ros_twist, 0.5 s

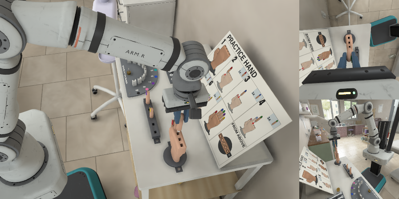R 548 -180 233, 1 -1 -100, -97 25 -1, 15. Camera 287 -492 817, 28 56 -78, 90 -44 1

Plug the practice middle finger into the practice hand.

twist: {linear: {x: -0.001, y: -0.002, z: -0.024}, angular: {x: 0.00, y: 0.00, z: 0.00}}
gripper: {position: 0.000}
